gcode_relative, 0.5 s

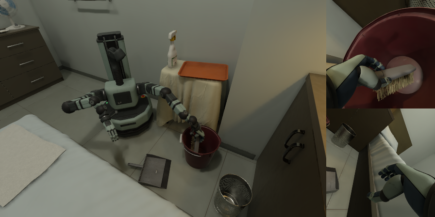R 571 -62 419, 34 11 -93, 89 28 36, 55, tips 13 5 104, 18 73 105, 3 73 105, -11 73 102. L 601 519 215, 3 -25 -97, -27 -93 23, 27, tips 15 -20 104, 18 -59 105, 3 -61 106, -11 -56 102. Camera 1292 123 1191, -75 15 -64, 23 97 -5

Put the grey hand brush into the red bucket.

T1 G91 G1 X0.0 Y0.0 Z0.0 A0.0 B0.0 C0.0 S55.4
T2 G91 G1 X0.1 Y-0.8 Z-51.9 A0.0 B0.0 C0.0 S12.5
T2 M100 (thumb) -1.1 0.0 -1.0
